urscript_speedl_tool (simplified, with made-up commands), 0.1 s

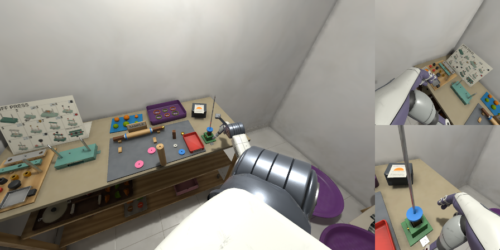R 193 611 601, -40 87 27, 56 0 83, 96, tips 16 -11 123, 22 105 124, 6 102 126, -10 40 66, -21 39 60. L -564 257 17, 17 58 80, 98 -18 -8, 96, tips 15 12 123, 21 -106 124, 4 -106 125, -13 -107 122, -28 -104 102. Base. Head -49 42. Camera 724, 0 67 74, 100 0 0

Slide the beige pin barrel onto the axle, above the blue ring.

right: speedl(in_tool([0.000, 0.000, 0.000, 0.00, 0.00, 0.00]), a=5)
right: rq_move(0)
right: set_thumb([0.000, 0.000, 0.000])
right: set_index([0.000, 0.000, 0.000])
right: set_middle([0.000, 0.000, 0.000])
right: set_ring([0.000, 0.000, 0.000])
right: set_little([0.000, 0.000, 0.000])
left: speedl(in_tool([0.000, 0.000, 0.000, 0.00, 0.00, 0.00]), a=5)
left: rq_move(0)
left: set_thumb([0.000, 0.000, 0.000])
left: set_index([0.000, 0.000, 0.000])
left: set_middle([0.000, 0.000, 0.000])
left: set_ring([0.000, 0.000, 0.000])
left: set_little([0.000, 0.000, 0.000])
set_base([0.000, 0.000, 0.00])
set_head([0.00, 0.00])
